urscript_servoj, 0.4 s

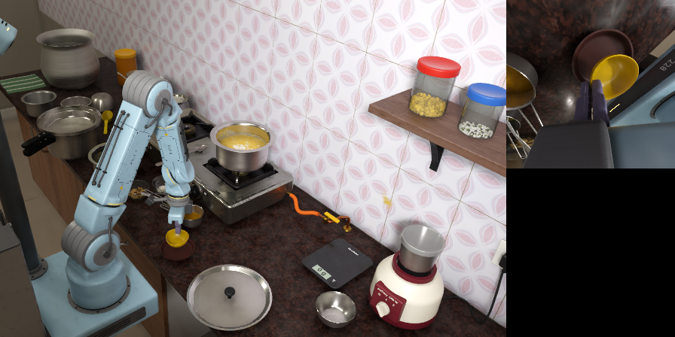R joints -10 27 8 138 -30 32 69, 357 65 66, -14 -16 -98, -62 -76 21, 3. Torso joints 520. Base. Camera -242 -935 1061, 56 62 -55, 77 -64 6
servoj([-0.1788, 0.4689, 0.1313, 2.4149, -0.5276, 0.5499, 1.2096])
rq_move(244)
set_torso([0.520])
set_base([0.000, 0.000, 0.0000])

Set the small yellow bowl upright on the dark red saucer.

servoj([-0.2187, 0.5199, 0.0966, 2.3979, -0.5384, 0.5547, 1.2418])
rq_move(254)
